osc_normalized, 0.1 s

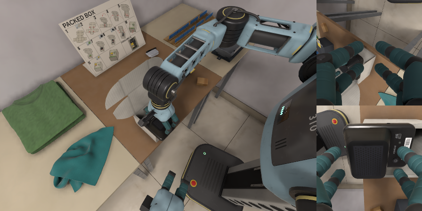R 431 68 158, 0 -1 -100, 97 -25 0, 75, tips 19 -46 131, 19 46 131, -19 46 131, -19 -46 131. L 298 238 201, 0 -63 -77, 0 77 -63, 15, tips 19 16 131, 19 -15 131, -19 -16 131, -19 16 131. Base. Camera 323 266 654, 26 -43 -86, -88 -48 -2

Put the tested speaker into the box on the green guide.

[-0.001, -0.002, -0.008, 0.000, 0.000, 0.000, -0.34, 0.000, 0.000, 0.000, 0.000, 0.000, 0.000, 0.000, 0.000, 0.000, 0.000, 0.000, 0.000, 0.000, 0.000, 0.000, 0.000, 0.000, 0.000, 0.73, 0.000, 0.000, 0.000, 0.000, 0.000, 0.000, 0.000, 0.000, 0.000, 0.000, 0.000, 0.000, 0.000, 0.000, 0.000]
